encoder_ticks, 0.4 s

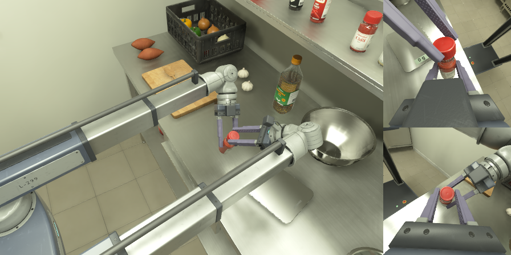R joints -6 190 213 58 -114 65, 734 94 204, -49 73 -48, 77 62 16, 38. L joints 7 183 170 37 -111 -103, 731 118 141, -29 -60 -75, -95 28 14, 42. Torso joints 731. Camera 348 -361 907, 30 59 -75, 88 -47 -2
1975,190,213,2710,756,2790,38,2126,183,170,2466,787,874,42,731

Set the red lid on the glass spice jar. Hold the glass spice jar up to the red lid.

1974,190,212,2702,757,2788,29,2128,182,170,2475,787,871,36,731
